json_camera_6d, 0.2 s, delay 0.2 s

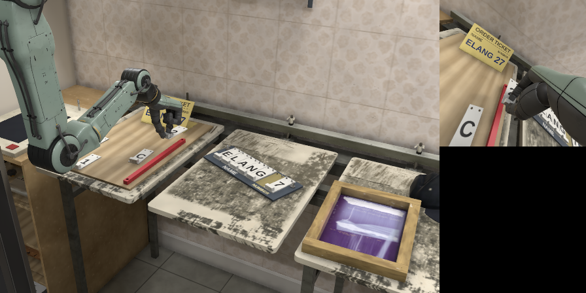R -181 -50 1620, 2 86 50, 61 -41 68, 0, tips 19 43 148, 21 70 150, 8 54 76, -13 51 68. Base. Camera 800, 1 -89 -46
{"arm": {"position": [-0.181, -0.050, 1.620], "rotation": [-0.792, -0.296, 0.534, 0.610, -0.406, 0.680], "gripper": 0.000, "thumb": [0.019, 0.043, 0.148], "index": [0.021, 0.070, 0.150], "middle": [0.008, 0.054, 0.076], "ring": [-0.013, 0.051, 0.068]}, "base": [0.000, 0.000, 0.000]}

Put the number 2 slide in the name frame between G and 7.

{"arm": {"position": [-0.097, -0.023, 1.574], "rotation": [-0.740, -0.314, 0.595, 0.672, -0.381, 0.635], "gripper": 0.000, "thumb": [0.020, 0.049, 0.146], "index": [0.022, 0.064, 0.148], "middle": [0.008, 0.054, 0.076], "ring": [-0.013, 0.051, 0.068]}, "base": [0.000, 0.000, 0.000]}
